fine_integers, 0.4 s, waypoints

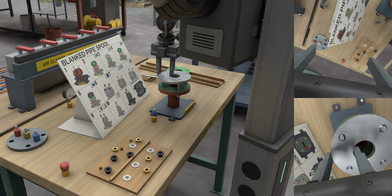R 335 6 148, 0 0 -100, -96 -27 0, 45. L 425 330 436, -1 0 -100, -87 -50 1, 110. Base. Camera -389 804 541, 65 -63 -42, -69 -72 0
33468,634,14771,25054,-18913,53,4524,42539,33028,43634,27161,-15670,-64,11000,0,0,0

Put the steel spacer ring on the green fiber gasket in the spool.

33411,622,14289,24989,-18864,-72,3525,42496,33032,43610,27163,-15670,-64,11000,0,0,0
